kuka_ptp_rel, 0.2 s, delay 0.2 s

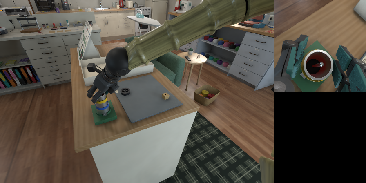R joints 140 30 53 128 89 33 55, 603 50 118, 44 43 -79, 69 -72 0, 55. Torso joints 469. Camera 110 -18 476, 78 -17 -60, -21 -98 0

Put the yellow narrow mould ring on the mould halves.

PTP_REL {A1 0.05, A2 -0.01, A3 -0.01, A4 0.09, A5 -0.21, A6 -0.01, A7 0.20}
GRIP(70.7)
